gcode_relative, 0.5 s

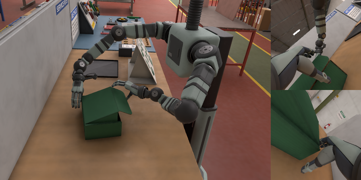R 619 -32 49, 6 24 -97, 27 93 25, 81, tips 12 -10 103, 18 89 104, 4 90 105, -10 90 102. L 410 15 121, 56 -48 -68, -51 44 -74, 81, tips 13 11 103, 18 -89 104, 3 -90 105, -11 -90 102. Base. Camera 697 1050 747, -29 -82 -49, -95 30 7

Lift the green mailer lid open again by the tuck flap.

T1 G91 G1 X0.0 Y-0.2 Z0.0
T2 G91 G1 X16.4 Y0.3 Z36.7 A-1.9 B-2.1 C-0.1 S80.6
